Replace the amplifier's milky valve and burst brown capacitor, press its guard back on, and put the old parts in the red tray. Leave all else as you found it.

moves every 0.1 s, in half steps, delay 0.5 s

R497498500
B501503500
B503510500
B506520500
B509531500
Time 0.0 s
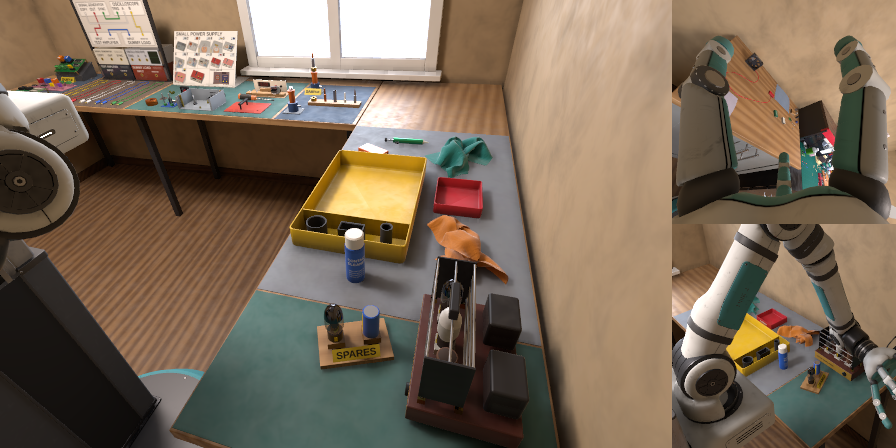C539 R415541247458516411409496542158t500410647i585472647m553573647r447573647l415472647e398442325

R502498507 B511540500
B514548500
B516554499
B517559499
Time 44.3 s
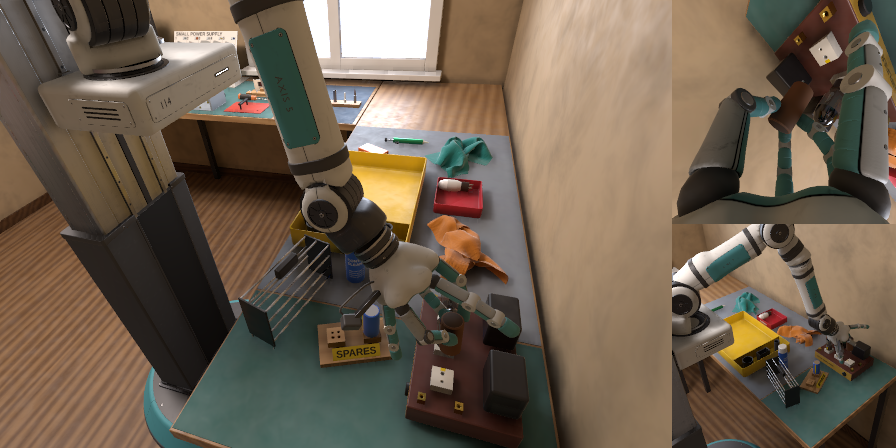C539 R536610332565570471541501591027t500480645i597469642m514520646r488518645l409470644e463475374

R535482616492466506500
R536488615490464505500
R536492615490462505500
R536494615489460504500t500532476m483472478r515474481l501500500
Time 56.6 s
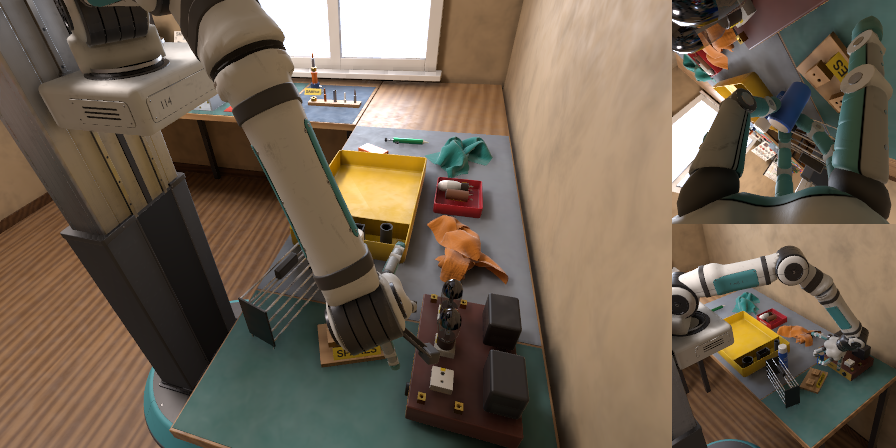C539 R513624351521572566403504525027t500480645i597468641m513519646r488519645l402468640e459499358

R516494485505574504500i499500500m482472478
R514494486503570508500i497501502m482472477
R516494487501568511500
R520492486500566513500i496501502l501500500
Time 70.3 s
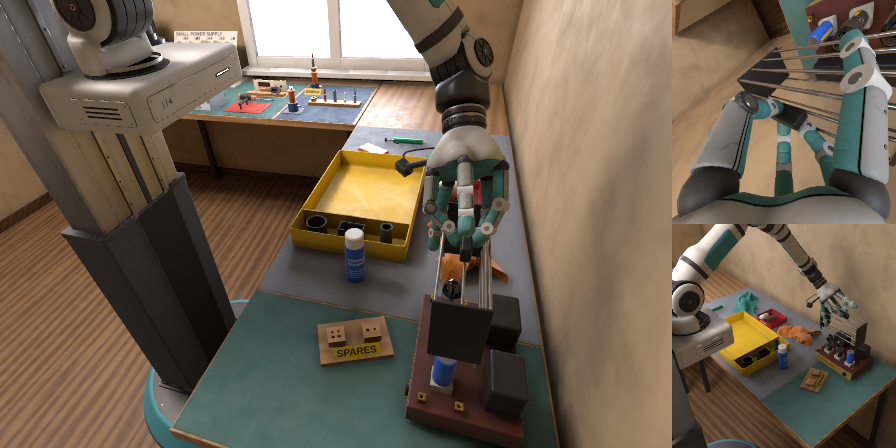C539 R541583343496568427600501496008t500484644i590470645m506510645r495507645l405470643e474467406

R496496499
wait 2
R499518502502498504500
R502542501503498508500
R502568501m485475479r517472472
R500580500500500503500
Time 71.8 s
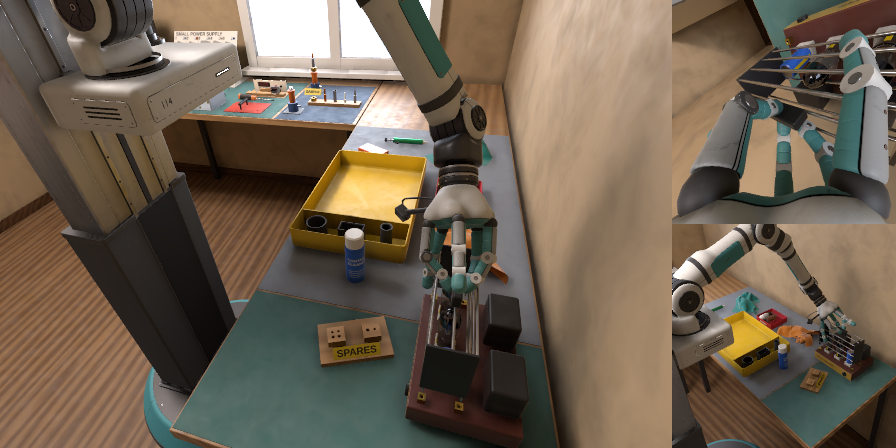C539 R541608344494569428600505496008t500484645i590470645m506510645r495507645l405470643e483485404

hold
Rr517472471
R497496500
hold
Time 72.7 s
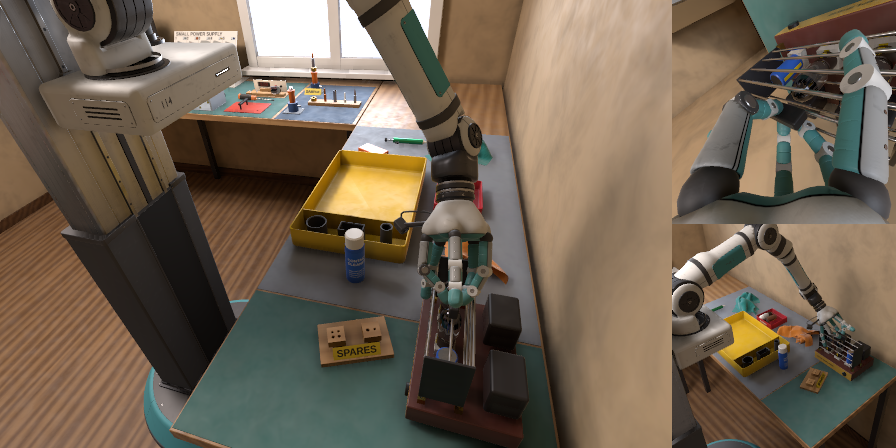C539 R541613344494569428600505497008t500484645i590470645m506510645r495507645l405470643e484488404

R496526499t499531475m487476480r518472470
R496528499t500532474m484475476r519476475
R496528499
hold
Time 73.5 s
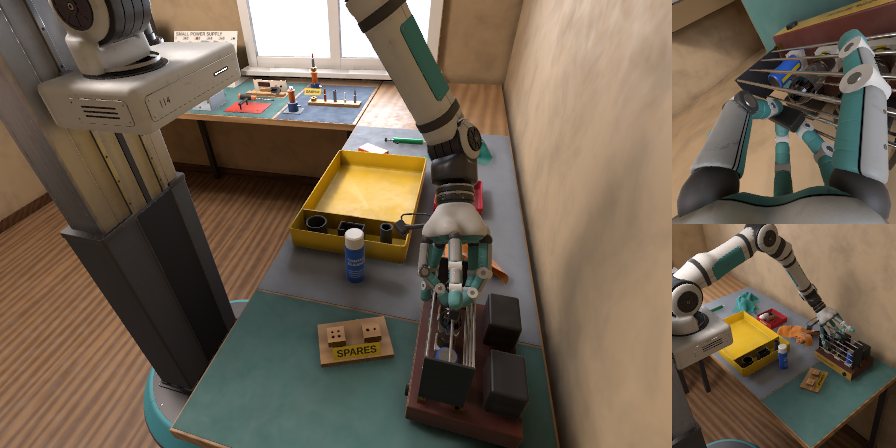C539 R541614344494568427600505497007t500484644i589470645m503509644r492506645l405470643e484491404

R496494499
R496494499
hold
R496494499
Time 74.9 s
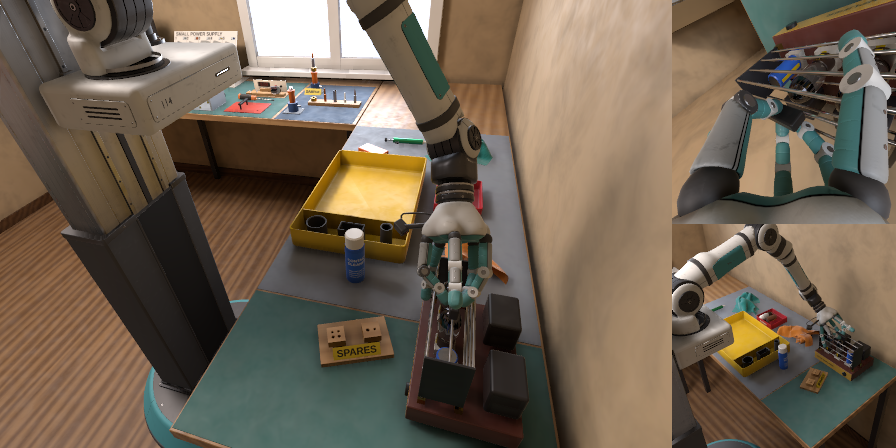C539 R541614344494569428600505497010t500483645i589470645m504511645r492507646l405470644e484489404

R490434518t500486502i517495489m514513501r490517500l488496491
R481422526t500486501i515496489m512512501r491515501l488496491
R464424530t500488500i510498492m509511501r492511501l492497493
R446434533t500488500i506498495m507509501r494509501l493498494
R436442535t500488500m507509500r494509500
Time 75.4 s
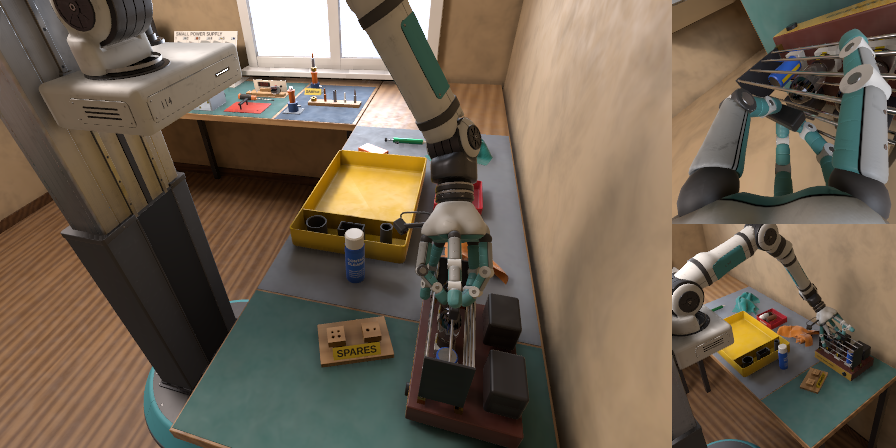C539 R541611345494569428600505497018t500479645i593469644m507514645r490511645l403469642e483486405

R436448535t500488500i502499498m507510500r493510500
R446460530t500489500m507510500r493510500
R459470520t500489500m507510500r493510500
R477484509t500489500i502500498m507510500r493510500
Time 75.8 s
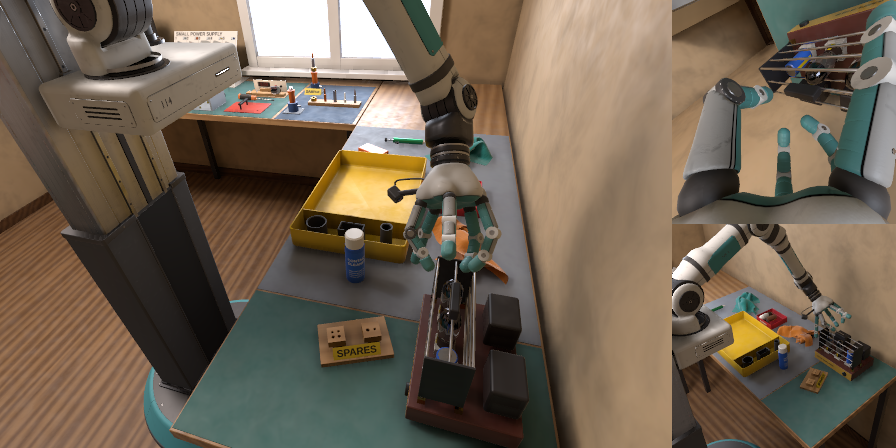C539 R535596351495569428600505497055t500462646i610464632m520527646r480528646l391464632e476469409

R490494502t500488500m507510500r493510500
Rt500488500i503499497m507510500r493510500
Rt500489500m507510500r493509500
Rt500494500
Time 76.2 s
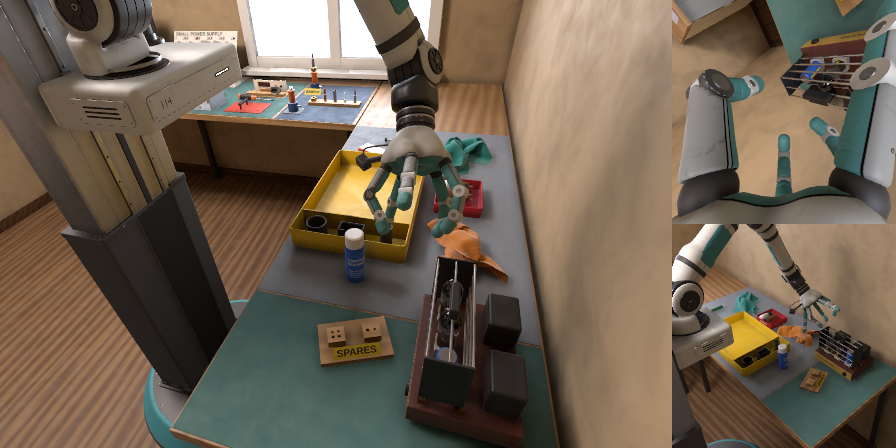C539 R524586357495569428600504497079t500449646i612463630m527537647r473537646l388464630e470459412

Rt500498500m503504500r497504500
Rt500501500
Rt500502500
Rt500502500
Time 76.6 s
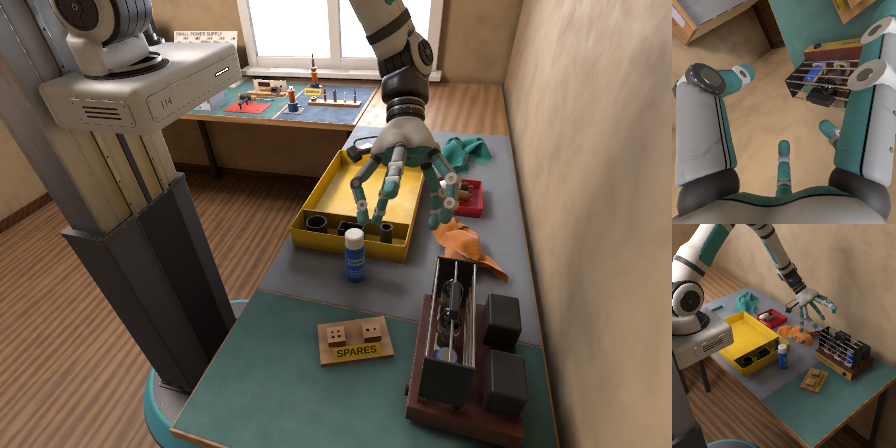C539 R522584359494569428600505497110t500433646i611464631m536550647r464550647l388464630e468457413

hold
hold
hold
hold
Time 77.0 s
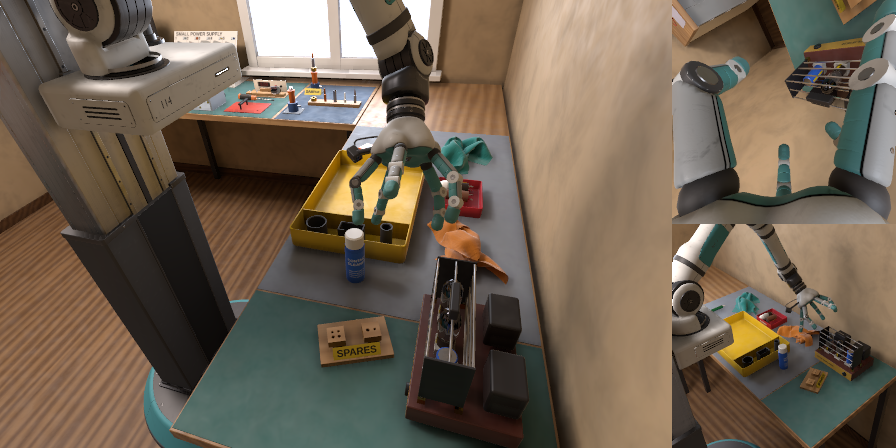C539 R522584359494569428600505497121t500430646i612464630m540555647r460555647l388464630e468457413

hold
hold
hold
hold
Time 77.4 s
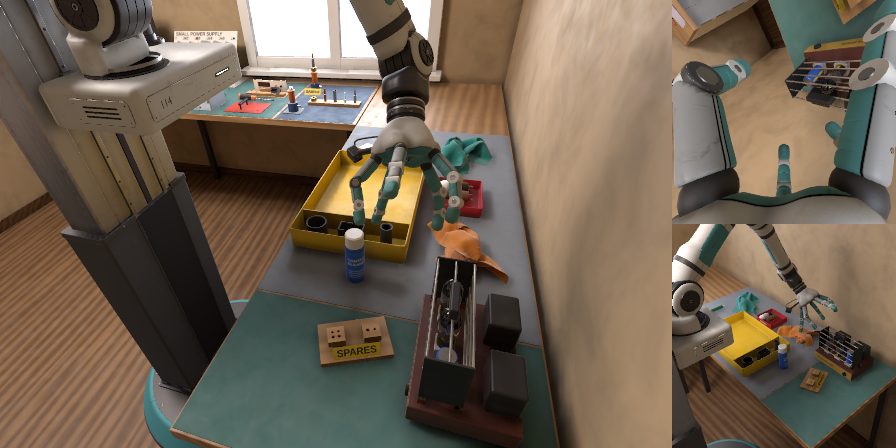C539 R522584359494569428600505497120t500432646i612464630m540555647r460555647l388464630e468457413

hold
hold
hold
hold
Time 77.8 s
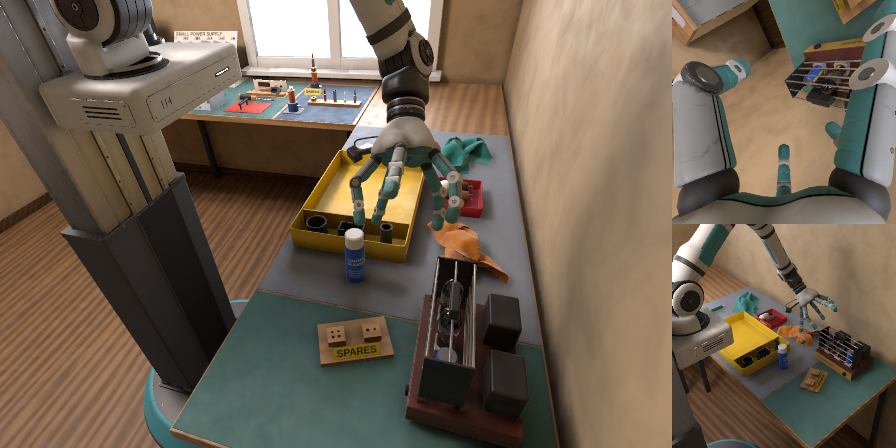C539 R522584359494569428600505497120t500432646i612464630m540555647r460555647l388464630e468457413

done
